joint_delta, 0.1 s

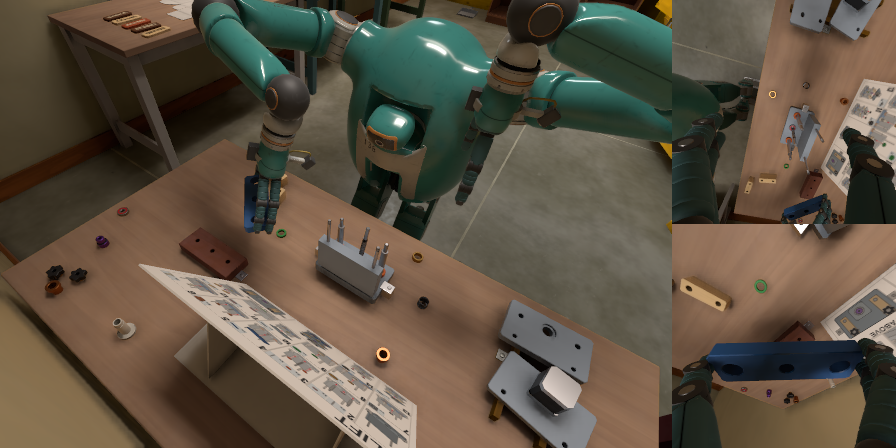R joints 110 50 -85 103 -90 90 -151, 486 -120 182, 22 -21 -95, 69 72 0, 126, tips 0 -80 142, 12 84 141, -12 84 141. L joints 113 83 -61 122 -55 104 83, 319 224 333, 1 0 -100, 98 22 0, 126, tips 0 75 145, 12 -74 147, -12 -74 147. Torso joints 473. Base. Camera 821 271 682, -56 -34 -75, -57 82 6

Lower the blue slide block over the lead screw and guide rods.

R529466526519516510485500t500534509i500473509m500471509
